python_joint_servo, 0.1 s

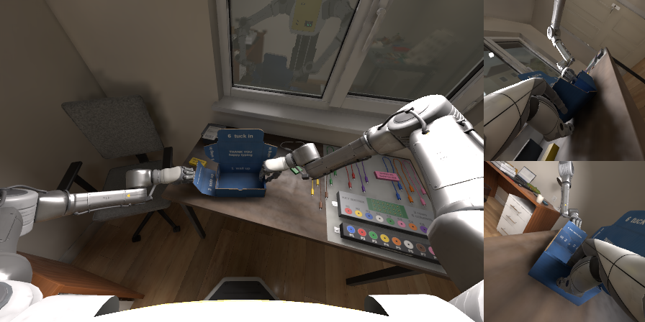R joints 79 45 -131 89 39 30 28, 586 -108 48, 0 28 -96, 1 96 28, 0, tips 17 43 133, 17 63 135, 7 48 68, -11 47 60. L joints 41 60 -88 81 18 45 17, 587 226 49, 35 -56 -75, 0 80 -60, 12, tips 15 -30 135, 16 -70 136, 7 -47 81, -11 -44 71. Torso joints 771. Base. Head 0 49. Camera 133 1 706, 66 0 -75, 0 -100 0
right.servo_j([1.380, 0.785, -2.278, 1.547, 0.674, 0.528, 0.490])
right.gripper.move(0.000)
right.move_thumb(0.017, 0.043, 0.133)
right.move_index(0.017, 0.063, 0.135)
right.move_middle(0.007, 0.048, 0.068)
right.move_ring(-0.011, 0.047, 0.060)
left.servo_j([0.710, 1.048, -1.536, 1.407, 0.318, 0.783, 0.302])
left.gripper.move(0.012)
left.move_thumb(0.015, -0.030, 0.135)
left.move_index(0.016, -0.070, 0.136)
left.move_middle(0.007, -0.047, 0.081)
left.move_ring(-0.011, -0.044, 0.071)
torso.move(0.771)
base.move(0.000, 0.000, 0.000)
head.move(-0.001, 0.849)

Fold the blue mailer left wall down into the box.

right.servo_j([1.374, 0.782, -2.277, 1.541, 0.675, 0.532, 0.488])
right.gripper.move(0.001)
right.move_thumb(0.018, 0.061, 0.126)
right.move_index(0.021, 0.045, 0.127)
left.servo_j([0.786, 1.039, -1.590, 1.420, 0.292, 0.786, 0.411])
left.move_index(0.016, -0.071, 0.136)
left.move_ring(-0.011, -0.044, 0.072)
head.move(0.001, 0.849)
